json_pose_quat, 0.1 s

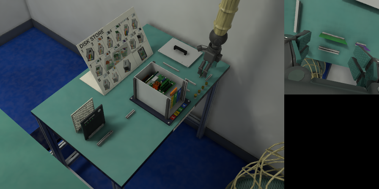R 459 -523 55, 6 -3 -100, -55 -83 -1, 92. Base. Camera 699 627 1187, 6 -63 -77, -99 -10 0
{"arm": {"position": [0.459, -0.523, 0.055], "rotation": [0.005, 0.957, -0.288, 0.033], "gripper": 0.092}, "base": [0.000, 0.000, 0.000]}

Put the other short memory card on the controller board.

{"arm": {"position": [0.459, -0.523, 0.054], "rotation": [0.008, 0.957, -0.289, 0.033]}}
